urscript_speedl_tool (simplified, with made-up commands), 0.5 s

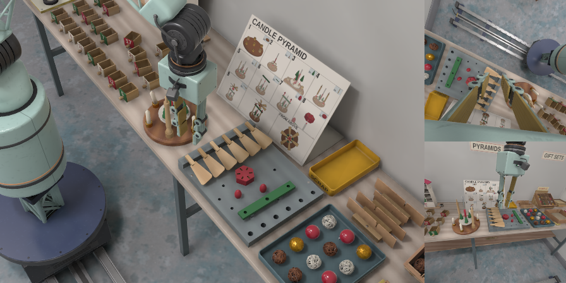R -67 1065 965, -2 100 2, -82 -2 57, 38. Base. Camera 1281, -1 75 66, 100 1 0

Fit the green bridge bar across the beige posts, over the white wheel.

speedl(in_tool([-0.030, -0.238, 0.130, -0.01, -0.01, 0.51]), a=5)
rq_move(199)
set_base([0.000, 0.000, 0.000])
